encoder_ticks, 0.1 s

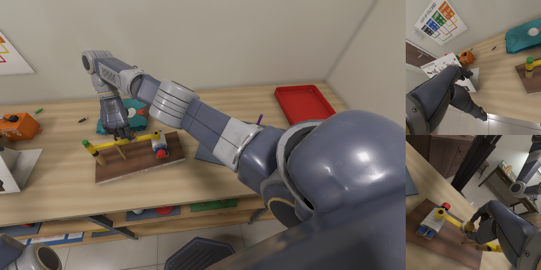R joints -12 83 -43 4 64 -116 -144, 554 -51 172, 2 1 -100, -95 30 -2, 12, tips 12 27 125, 17 63 126, 6 44 70, -10 40 63, -22 40 56. L joints 11 47 -1 94 7 -104 -6, 572 266 259, 0 0 -100, -100 0 0, 96, tips 15 12 123, 21 -106 124, 4 -106 125, -13 -107 122, -28 -104 102. Torso joints 622. Base. Camera 96 -41 675, 49 -34 -80, -57 -82 0
1912,2990,1560,2095,2771,734,411,12,12,27,125,17,63,126,6,44,70,-10,40,63,-22,40,56,2176,2583,2037,3112,2129,867,1976,96,15,12,123,21,-106,124,4,-106,125,-13,-107,122,-28,-104,102,622,0,0,2048

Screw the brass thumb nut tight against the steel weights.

1914,2989,1560,2098,2771,733,413,14,15,24,125,15,67,126,6,44,70,-10,40,63,-21,40,56,2176,2582,2036,3113,2128,867,1976,96,15,12,123,21,-106,124,4,-106,125,-13,-107,122,-28,-104,102,622,0,0,2048
